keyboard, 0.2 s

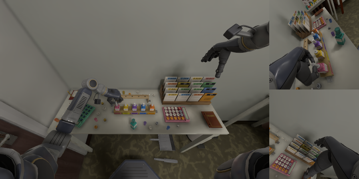R 342 259 370, 0 100 0, 0 0 100, 96, tips 15 -12 123, 21 106 124, 4 106 125, -13 107 122, -28 104 102. L -129 581 391, 0 100 0, -97 0 -26, 2, tips 18 -34 106, 19 -58 108, 7 -44 71, -10 -40 63, -21 -40 56. Base. Head 0 48. Camera 694, 0 74 67, 100 0 0

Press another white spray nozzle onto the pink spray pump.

R> s1 L> a1 f1 q23 x2 middle 0 0 -1 ring 0 0 -1 little 1 -1 -2
